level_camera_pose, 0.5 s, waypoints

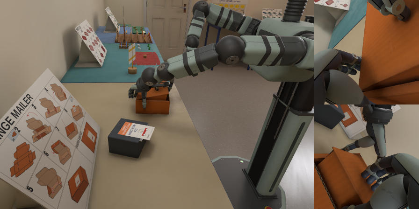R 43 423 885, -28 95 -13, -86 -31 -41, 51, tips 14 3 104, 17 67 105, 3 67 105, -10 62 103. L -64 462 828, -6 100 7, 53 9 -84, 81, tips 13 11 103, 18 -90 104, 3 -89 105, -11 -90 102. Base. Camera 1318, 2 50 87, 100 -4 0
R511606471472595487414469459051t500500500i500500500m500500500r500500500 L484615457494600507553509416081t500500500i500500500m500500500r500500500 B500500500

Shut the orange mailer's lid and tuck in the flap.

R511606473479597490412477458055t500499500i500502500m500502500r500502500 L485616457494600507552509415080i503501500
